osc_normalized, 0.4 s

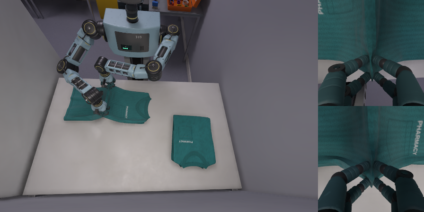R 475 -189 111, 0 0 -100, 7 100 0, 2, tips 18 -8 131, 19 11 131, -19 10 132, -19 -8 131. L 269 -173 110, 0 0 -100, -8 -100 0, 2, tips 19 8 130, 19 -10 130, -19 -7 131, -19 11 130. Base. Camera 874 83 1056, -43 9 -90, 2 100 9

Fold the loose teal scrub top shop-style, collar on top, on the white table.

[-0.001, -0.004, 0.216, 0.000, 0.000, 0.000, 1.00, 0.000, 0.000, 0.000, 0.000, 0.000, 0.000, 0.000, 0.000, 0.000, 0.000, 0.000, 0.000, -0.005, 0.003, 0.220, 0.000, 0.000, 0.000, 1.00, 0.000, 0.000, 0.000, 0.000, 0.000, 0.000, 0.000, 0.000, 0.000, 0.000, 0.000, 0.000, 0.000, 0.000, 0.000]
